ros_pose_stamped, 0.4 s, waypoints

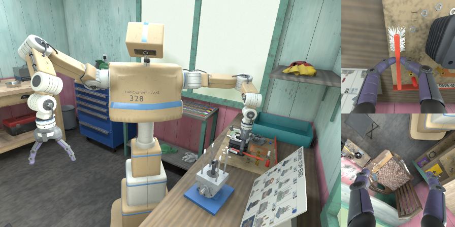R 372 -414 1042, 0 0 -100, 0 100 0, 126, tips 0 -74 146, 0 74 147. L 288 509 939, 1 1 -100, -76 64 0, 5, tips 0 11 145, 0 -11 146. Base. Camera 1118 -142 1519, -90 24 -36, 24 97 6
right_pose: {position: {x: 0.3717, y: -0.4138, z: 1.0415}, orientation: {x: 0.000, y: -1.000, z: 0.000, w: 0.001}}
right_gripper: {position: 0.1261}
right_thumb: {thumb_x: 0.0000, thumb_y: -0.0744, thumb_z: 0.1461}
right_index: {index_x: 0.0000, index_y: 0.0737, index_z: 0.1467}
left_pose: {position: {x: 0.2876, y: 0.5090, z: 0.9391}, orientation: {x: -0.422, y: 0.907, z: 0.001, w: 0.005}}
left_gripper: {position: 0.0050}
left_thumb: {thumb_x: 0.0000, thumb_y: 0.0108, thumb_z: 0.1453}
left_index: {index_x: 0.0000, index_y: -0.0108, index_z: 0.1464}
base: {forward: 0.0000, left: 0.0000, turn_left: 0.000}

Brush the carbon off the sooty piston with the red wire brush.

right_pose: {position: {x: 0.3718, y: -0.4138, z: 1.0415}, orientation: {x: 0.000, y: -1.000, z: 0.000, w: 0.001}}
right_index: {index_x: 0.0000, index_y: 0.0736, index_z: 0.1468}
left_pose: {position: {x: 0.2764, y: 0.4906, z: 0.9631}, orientation: {x: -0.414, y: 0.910, z: -0.001, w: -0.001}}
left_gripper: {position: 0.0000}
left_thumb: {thumb_x: 0.0000, thumb_y: -0.0107, thumb_z: 0.1337}
left_index: {index_x: 0.0000, index_y: 0.0202, index_z: 0.1276}
base: {forward: 0.0001, left: -0.0001, turn_left: 0.000}
